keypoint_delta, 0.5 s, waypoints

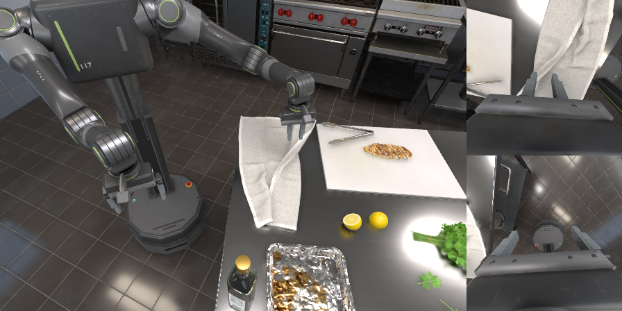R -260 607 394, 0 100 0, -94 0 -35, 110. L 217 655 699, 7 100 -2, -100 7 -2, 30. Camera 834, -1 73 68, 100 1 0

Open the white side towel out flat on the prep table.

R500500500500500500500500500 L411470348490496466488503480
